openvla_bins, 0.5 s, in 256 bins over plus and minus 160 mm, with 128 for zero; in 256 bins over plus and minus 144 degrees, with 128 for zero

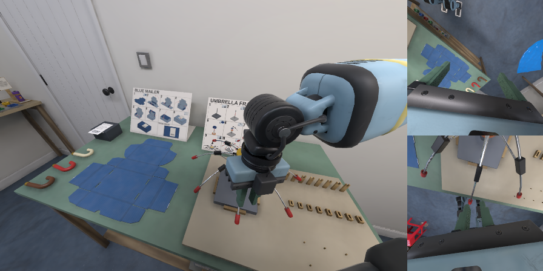R 103 153 325, -2 86 51, 98 -8 17, 22. L -513 7 102, 0 81 58, -98 13 -17, 110. Base. Head -12 36. Camera 1358, 0 -81 -59

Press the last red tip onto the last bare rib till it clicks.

118 155 128 127 146 138 52 128 128 128 128 128 128 255 128 128 128 128 128
